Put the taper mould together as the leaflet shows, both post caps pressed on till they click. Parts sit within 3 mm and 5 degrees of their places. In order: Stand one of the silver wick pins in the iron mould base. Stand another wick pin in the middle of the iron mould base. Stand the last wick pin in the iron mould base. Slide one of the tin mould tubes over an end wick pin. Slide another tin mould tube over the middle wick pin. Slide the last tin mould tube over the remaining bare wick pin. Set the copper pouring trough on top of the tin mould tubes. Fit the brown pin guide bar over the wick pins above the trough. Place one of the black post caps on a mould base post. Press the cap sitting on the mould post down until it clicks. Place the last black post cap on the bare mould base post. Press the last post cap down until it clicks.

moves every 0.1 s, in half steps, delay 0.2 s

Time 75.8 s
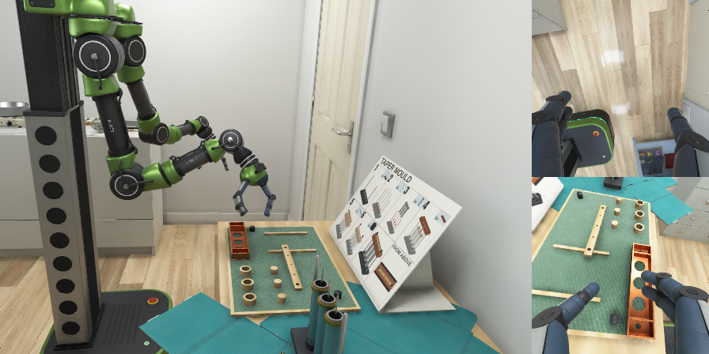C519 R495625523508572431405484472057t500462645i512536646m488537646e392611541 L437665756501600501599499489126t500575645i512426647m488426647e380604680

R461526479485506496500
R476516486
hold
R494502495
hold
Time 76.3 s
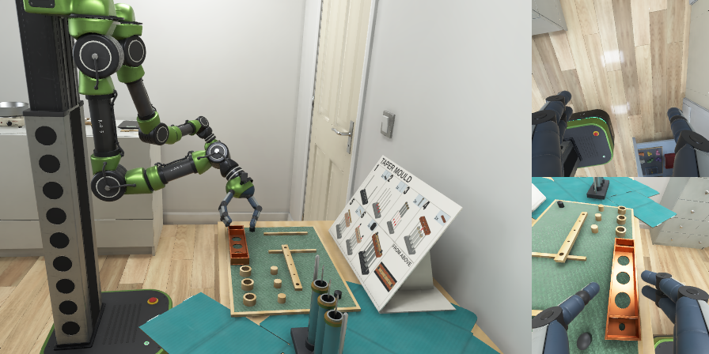C519 R487630518507564424404484478057t500462645i512536646m488537646e383611539 L437665756501600501599499489126t500575645i512426647m488426647e380604680

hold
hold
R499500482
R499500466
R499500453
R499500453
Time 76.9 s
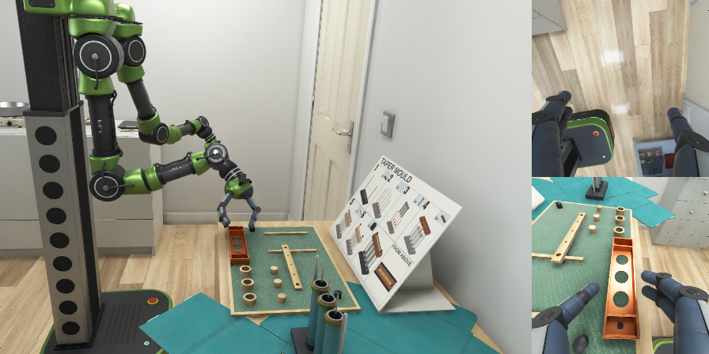C519 R486630517507564423404484478057t500462645i512536646m488537646e383611539 L437665756501600501599499489126t500575645i512426647m488426647e380604680

R499500466
hold
hold
hold
hold
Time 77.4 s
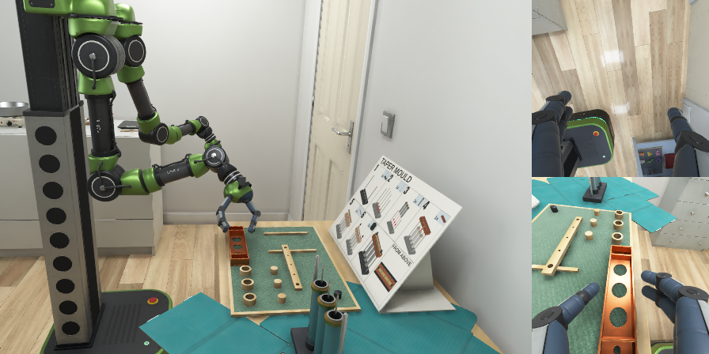C519 R486630510507564423404484478057t500462645i512536646m488537646e382611539 L437665756501600501599499489126t500575645i512426647m488426647e380604680

R498514493
R499528489
R500540484500498500500
R499546482
R501544483
R500536484
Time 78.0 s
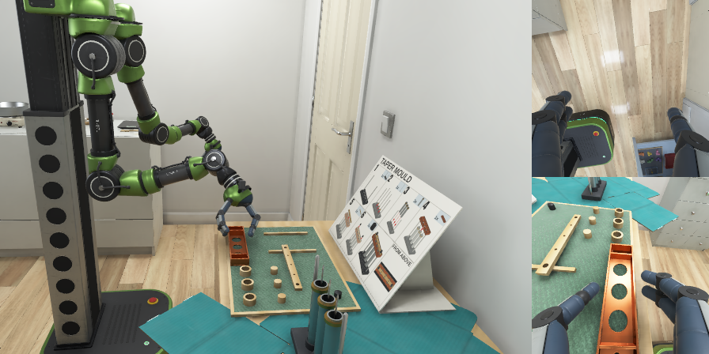C519 R486634509507564423404484478057t500462645i512536646m488537646e381611539 L437665756501600501599499489126t500575645i512426647m488426647e380604680

R500524490
R499512494
hold
Rt500504500i500496500m500496500
Rt500507500i500493500m500493500
